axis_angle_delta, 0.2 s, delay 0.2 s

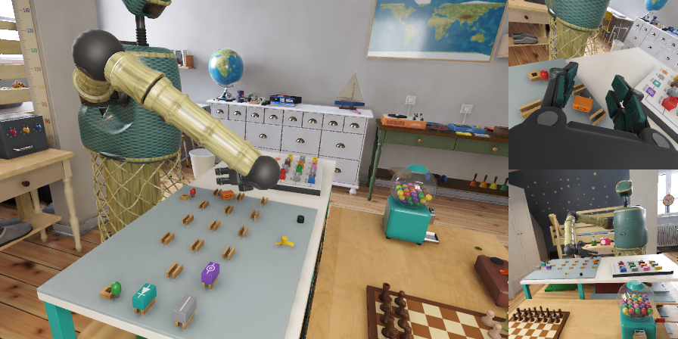R 689 -109 95, -86 37 -36, 39 92 1, 60. Base. Camera 1306 -755 441, -59 73 -34, 77 64 5

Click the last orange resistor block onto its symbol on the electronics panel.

position: 0.0 -0.6 -0.3; rotation: 0.16 0.33 -0.93 2.2
base: 0.0 0.0 0.0
